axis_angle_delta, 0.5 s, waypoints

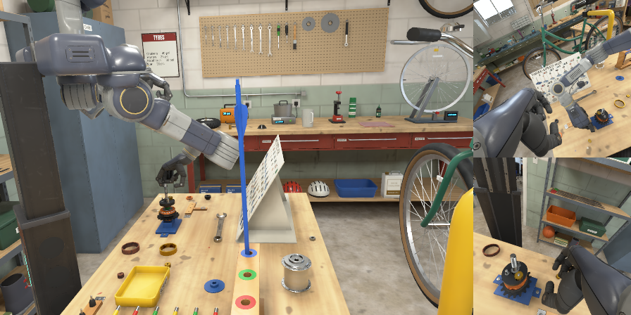R 302 48 975, -29 -25 -92, -67 74 1, 13, tips 18 27 106, 18 67 108, 6 43 74, -10 40 66, -22 39 60. L 341 167 1269, -18 -20 -96, -76 65 0, 9, tips 18 -30 106, 18 -65 108, 6 -44 74, -10 -41 66, -22 -40 59. Base. Camera -221 -1005 1393, 60 76 -26, 78 -63 -3

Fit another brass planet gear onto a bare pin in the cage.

right position: -0.3 7.0 -7.7; rotation: 0.28 -0.18 0.94 34.4; gripper: 1.3; thumb: 0.0 0.0 0.0; index: 0.0 0.0 0.0; middle: 0.0 0.0 -0.1; ring: 0.0 0.0 0.0; little: 0.1 0.1 -0.1
left gripper: 1.0; thumb: 0.0 0.0 0.0; index: 0.0 0.0 0.0; middle: 0.0 0.0 0.0; ring: 0.0 0.0 0.0; little: 0.0 0.0 0.0
base: 0.0 0.0 0.0
